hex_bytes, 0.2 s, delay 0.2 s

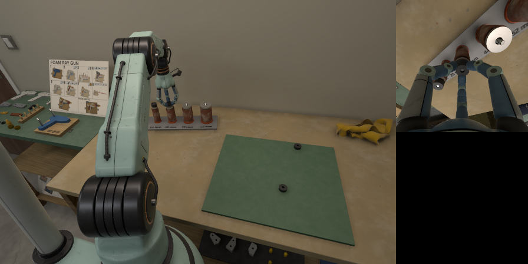R -190 539 929, 0 100 0, 26 0 -97, 21, tips 0 -18 146, 16 9 147, -17 9 146. Base. Camera 664, -6 62 78, 100 9 0

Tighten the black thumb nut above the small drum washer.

8027FE7F4800800800F5B800800800800800800800800800800800800
